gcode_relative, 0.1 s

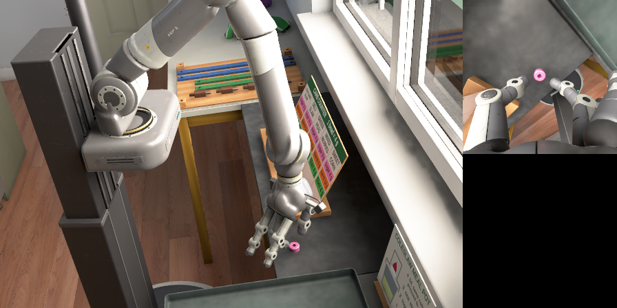R 468 -118 53, 0 0 -100, -67 -74 0, 40, tips 0 -33 176, 30 124 157, 0 31 178, -30 125 157. Camera 531 -1227 1083, -14 81 -56, 99 10 -11

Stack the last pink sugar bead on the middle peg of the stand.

G91 G1 X0.0 Y-0.5 Z-3.1 A0.0 B0.0 C0.0 S40.1
